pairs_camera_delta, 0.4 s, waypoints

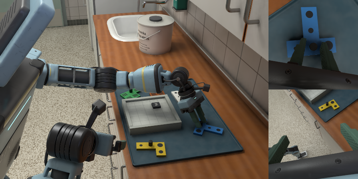R -88 133 791, 19 14 97, 96 17 -21, 110. L 271 134 1216, 43 89 14, -64 41 -65, 31. Base. Camera 785, -1 -85 -52

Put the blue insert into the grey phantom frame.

R: position x=+0 y=+0 z=+0 | L: position x=+0 y=+0 z=+0 rotation rx=+0.1 ry=+0.1 rz=+0.2 grip=-29 | base forward=+0 left=+0 turn_left=+0.0
